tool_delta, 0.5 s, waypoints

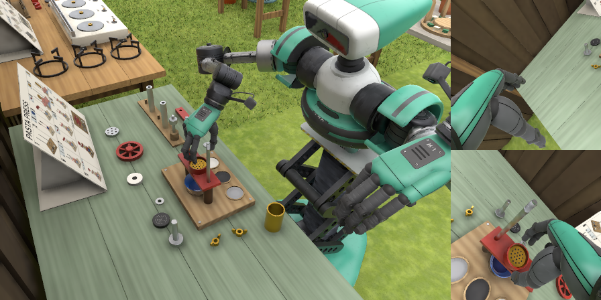R -44 667 732, -1 100 -2, -69 -2 -72, 60, tips 15 10 125, 24 84 125, 6 84 125, -10 41 64, -21 39 59. L 239 407 334, 0 100 0, 97 0 23, 96, tips 15 12 123, 21 -106 124, 4 -106 125, -13 -107 122, -28 -104 102. Base. Camera 1592, 2 67 74, 100 -3 0

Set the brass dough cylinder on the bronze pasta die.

R595415512500500487504t500498500i500502500m500502500r500500501l500500500 L500500500 B500500500
